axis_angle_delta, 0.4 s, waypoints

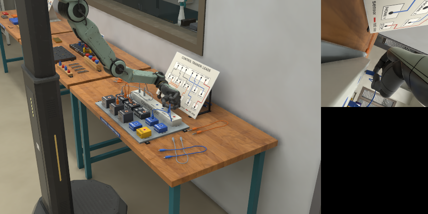R 525 -169 86, -70 -65 -29, 67 -74 2, 0, tips 18 48 127, 25 66 131, 8 54 76, -13 51 67. Base. Camera -577 -1845 1078, 48 76 -44, 85 -53 1

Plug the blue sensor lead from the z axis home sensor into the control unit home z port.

position: -1.1 0.4 -1.3; rotation: 0.15 0.98 0.10 1.7; thumb: 0.6 1.4 -0.8; index: 0.4 -1.8 -1.1; middle: 0.0 -0.1 0.1; ring: 0.0 0.0 0.0
base: 0.0 0.0 0.0
